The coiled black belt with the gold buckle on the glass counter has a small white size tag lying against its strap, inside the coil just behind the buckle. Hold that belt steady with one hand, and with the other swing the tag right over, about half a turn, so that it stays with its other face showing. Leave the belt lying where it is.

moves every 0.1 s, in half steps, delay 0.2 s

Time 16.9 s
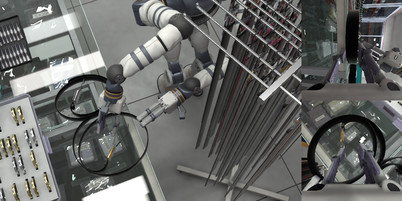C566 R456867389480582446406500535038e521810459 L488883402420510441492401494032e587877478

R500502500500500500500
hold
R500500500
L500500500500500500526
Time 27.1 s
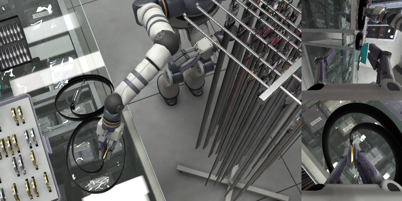C566 R453879369480585451407500537011e507818447 L522874457417531454473405485091e634877491

R488500492498472499500
R489500495498476499500
R493498496500480500529
R495498497
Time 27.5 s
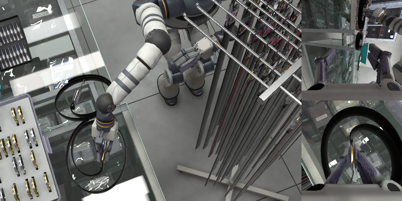C566 R451879367490585448402500518011e500816447 L522874457416531454473405485091e634877491

hold
hold
hold
hold
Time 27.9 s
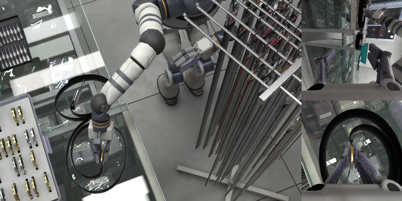C566 R450879367495585447400500510014e496815447 L522874457417531454473405485091e634877491

hold
hold
R500480500
R500458500
R500434500
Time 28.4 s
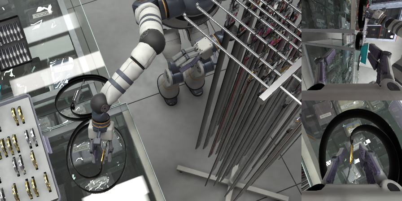C566 R450879367495585447400500510040e496815447 L522874457417531454473405485091e634877491

R500424500
R499416504
R499418510500498500517
R501416521
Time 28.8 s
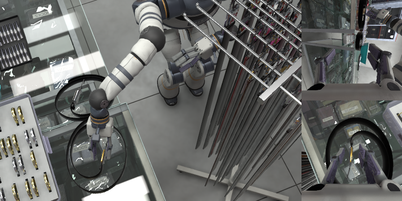C566 R450869367495585447400500510040e496813449 L522874457416531454473405485091e634877491

R501412534500500500540e510472523
R501414550500500500540e527478522
R502422561500500500540e535488516
R502436561500500500539e536494512
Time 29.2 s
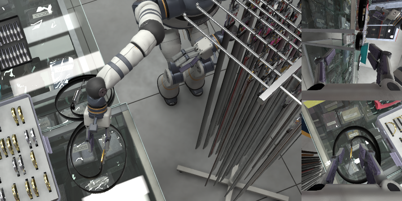C566 R450852370495585447400500509048e496808452 L522874457416531454473405485091e634877491

R501446558502500501539e531498508
R501460550e524500504
R500474539e518504501
R500488523e511506499
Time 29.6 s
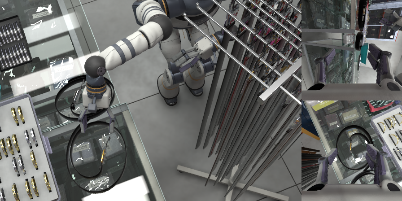C566 R450839382495584446400500510084e503805456 L522873457416531454473405485091e634877491

hold
hold
hold
hold
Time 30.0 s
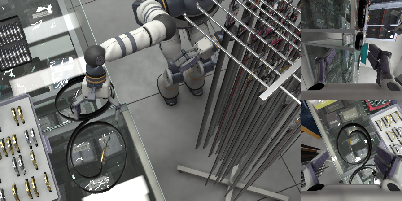C566 R450835387495585447400500510119e505806456 L522874457417531454473405485091e634877491

hold
hold
hold
hold
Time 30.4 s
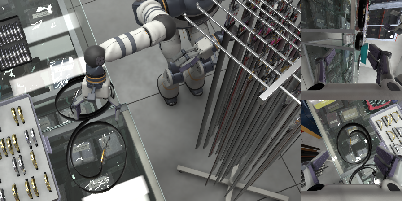C566 R450836387495585447400500510119e505806456 L522874457417531454473405485091e634877491

hold
hold
hold
hold
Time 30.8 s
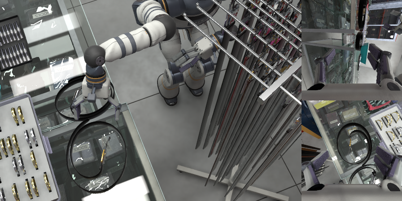C566 R450836387495585447400500510119e505806456 L522874457417531454473405485091e634877491

done
